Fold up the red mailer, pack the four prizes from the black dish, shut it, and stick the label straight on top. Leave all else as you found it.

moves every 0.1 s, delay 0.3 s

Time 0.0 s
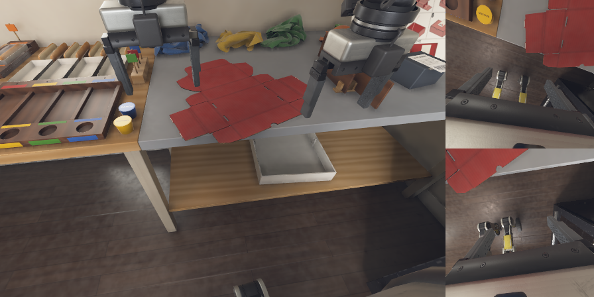C548 R552555325500600500597500523110e605486278 L473548333500600500597500523110e420507286 E486548

hold
E491498
E467492
E434485
E401477
E377471
E367469
E372470
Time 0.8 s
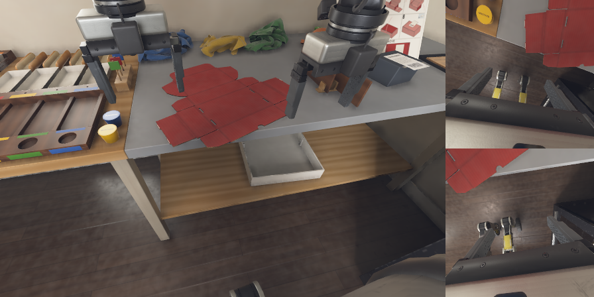C545 R536556332500600500592500538110e596487294 L457549327500600500592500539110e412508272 E477546

E392475
E425482
hold
hold
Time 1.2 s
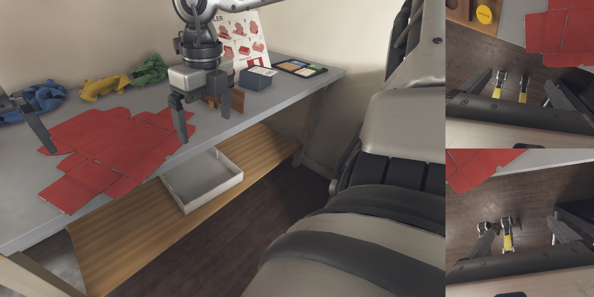C538 R477559335500600500559500581110e548490333 L412552289500600500559500581110e402510219 E445538

hold
hold
hold
hold
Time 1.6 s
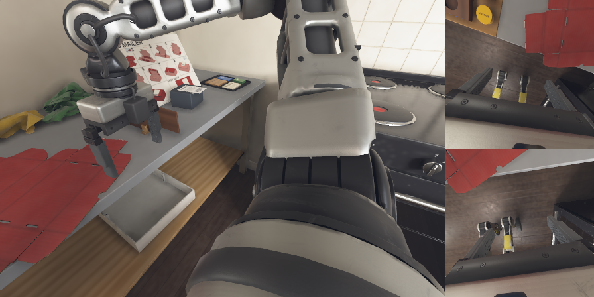C535 R457560328500600500542500591110e527491340 L402553271500600500542500591110e406511200 E434536

hold
L502500486500486500500
L503500473500471500500
L503500466500465500500
L504500467500465500500
L504500467500464500500
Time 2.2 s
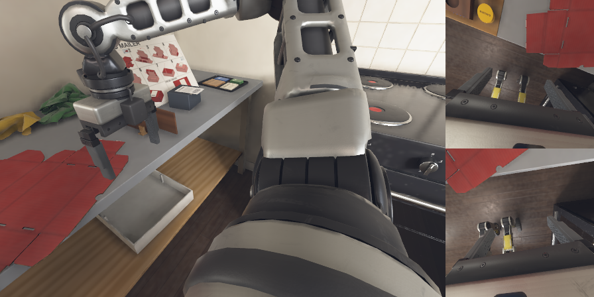C535 R457560328500600500542500591110e527491340 L402553266500600500529500596110e404511194 E434535

L504500467500464499497
L503501467500465499500
L504501467499465499500e503496467
L504500467499465500500e505495467
